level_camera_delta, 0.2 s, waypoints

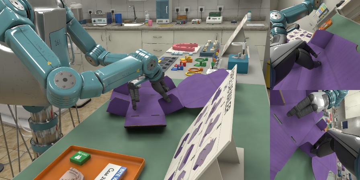R 110 387 944, 49 87 -3, 6 0 100, 0, tips 15 39 124, 17 51 125, 7 43 67. L -22 437 997, 2 94 -34, -5 34 94, 8, tips 16 -31 124, 15 -64 125, 6 -44 74. Base. Camera 1300, -2 34 94, 100 5 0

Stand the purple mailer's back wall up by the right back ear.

R484498501500500486500t504528487i506472485m500500498 L499509501500500500511t496511502i500499500m500500500 B500500500
